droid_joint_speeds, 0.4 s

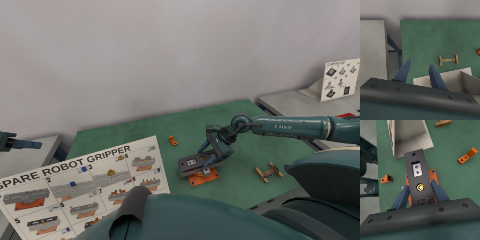R joints 59 76 -84 123 -81 50 -54, 334 -199 959, 0 57 -82, 100 0 0, 55. L joints 100 85 -97 114 -94 64 13, 467 375 1104, 47 -15 -87, -30 -95 1, 48. Torso joints 490. Base. Head -17 43. Camera 109 -25 1424, 70 -22 -68, -29 -96 0

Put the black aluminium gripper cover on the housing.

[-0.03, -0.01, -0.01, -0.02, -0.03, -0.03, -0.01, 0.59, 0.00, 0.00, 0.00, 0.00, 0.00, 0.00, 0.00, 0.57, 0.000, 0.000, 0.000, 0.000, 0.00, 0.00]
